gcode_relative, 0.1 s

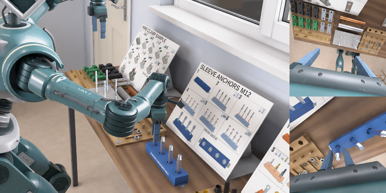R 453 -261 837, -1 0 -100, -26 -96 0, 30. L 402 253 1088, 0 0 -100, 0 -100 0, 110. Base. Camera -84 -1330 1547, 38 82 -42, 92 -40 4

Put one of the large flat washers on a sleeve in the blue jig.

T1 G91 G1 X0.2 Y0.4 Z3.9
